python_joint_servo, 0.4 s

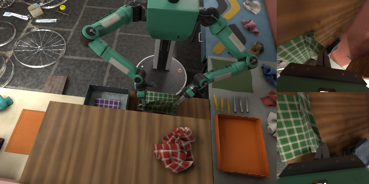R joints 105 34 -121 108 -111 47 -8, 632 -110 113, 42 21 -88, 90 -1 43, 3. L joints 51 51 -67 119 41 -40 145, 601 111 112, 60 -58 -54, 66 -2 75, 2. Torso joints 576. Base. Camera 1162 -67 1277, -46 -7 -88, -13 99 -1
right.servo_j([1.825, 0.602, -2.105, 1.886, -1.940, 0.822, -0.139])
right.gripper.move(0.003)
left.servo_j([0.888, 0.892, -1.170, 2.071, 0.720, -0.698, 2.529])
left.gripper.move(0.002)
torso.move(0.576)
base.move(0.000, 0.000, 0.000)

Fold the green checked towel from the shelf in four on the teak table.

right.servo_j([1.757, 0.624, -2.124, 1.996, -2.202, 0.867, 0.063])
right.gripper.move(0.005)
left.servo_j([0.763, 0.902, -1.189, 2.141, 0.409, -0.693, 2.535])
left.gripper.move(0.000)
